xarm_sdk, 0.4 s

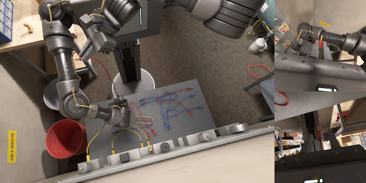R 314 -126 107, -78 0 -62, 0 -100 0, 45. L 320 -161 619, 20 -76 -62, -97 -26 0, 10. Base. Camera 649 -33 1078, -33 4 -94, 22 97 -4
right.set_servo_cartesian([314.5, -126.2, 107.4, 179.7, 51.6, -0.1])
right.set_gripper_position(346)
left.set_servo_cartesian([320.4, -161.5, 618.9, 179.8, -51.8, -74.8])
left.set_gripper_position(77)
base.move(0.0, 0.0, 0.0)

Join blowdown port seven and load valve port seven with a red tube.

right.set_servo_cartesian([311.1, -126.1, 105.0, 179.7, 51.6, -0.1])
right.set_gripper_position(37)
left.set_servo_cartesian([320.6, -160.4, 619.0, 179.7, -51.8, -74.7])
left.set_gripper_position(0)
